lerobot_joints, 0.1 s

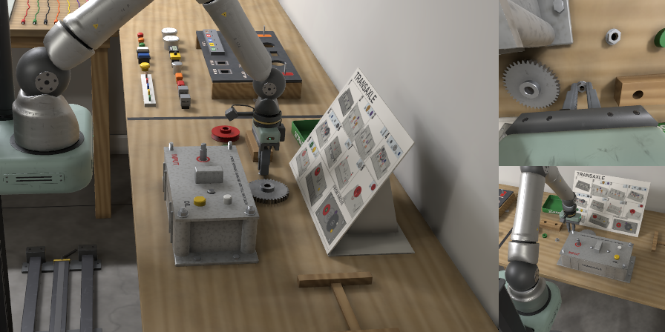R joints -11 44 -11 104 14 33 -10, 553 18 20, 1 0 -100, -1 100 0, 16. Torso joints 576. Camera 173 -1766 957, 17 87 -46, 99 -16 6
{"j1.pos": -10.5, "j2.pos": 43.9, "j3.pos": -11.0, "j4.pos": 104.4, "j5.pos": 14.2, "j6.pos": 32.8, "j7.pos": -10.2, "grip.pos": 14, "t1.pos": 576.1}

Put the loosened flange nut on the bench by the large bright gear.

{"j1.pos": -10.5, "j2.pos": 44.2, "j3.pos": -11.0, "j4.pos": 104.3, "j5.pos": 14.5, "j6.pos": 32.5, "j7.pos": -9.8, "grip.pos": 28, "t1.pos": 576.1}
